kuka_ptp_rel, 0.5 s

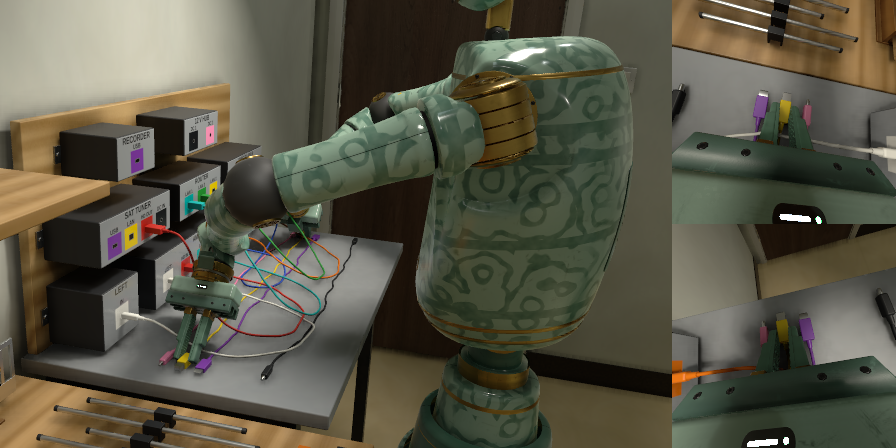R joints 80 45 -112 82 83 -104 -4, 482 -447 16, 1 -67 -74, -100 0 0, 14. L joints 78 18 -110 76 102 -124 19, 486 237 16, 1 67 -74, 100 -3 -1, 14. Torso joints 326. Base. Camera 82 1110 531, 19 -94 -29, -97 -22 7

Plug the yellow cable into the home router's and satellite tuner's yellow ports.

R: PTP_REL {A1 3.21, A2 6.04, A3 -1.16, A4 13.08, A5 2.95, A6 -7.29, A7 7.92}
R: GRIP(0.0)
L: PTP_REL {A1 5.30, A2 3.46, A3 -3.54, A4 14.15, A5 7.74, A6 -4.74, A7 11.24}
L: GRIP(0.0)
